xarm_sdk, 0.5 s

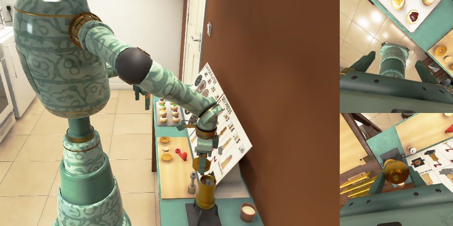R 266 -594 230, 0 0 -100, 60 80 0, 62. L 346 35 142, 0 0 -100, 0 -100 0, 110. Base. Camera -252 -1186 881, 46 73 -51, 86 -51 4
right.set_servo_cartesian([265.6, -594.2, 230.1, 180.0, 0.1, 143.1])
right.set_gripper_position(483)
left.set_servo_cartesian([346.3, 35.3, 142.3, -180.0, 0.0, 0.0])
left.set_gripper_position(850)
base.move(0.0, 0.0, 0.0)

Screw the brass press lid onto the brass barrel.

right.set_servo_cartesian([268.4, -635.6, 229.1, 180.1, 0.2, 151.1])
right.set_gripper_position(410)
left.set_servo_cartesian([346.4, 35.4, 142.4, -180.0, 0.0, 0.0])
base.move(-0.1, 0.1, 0.0)
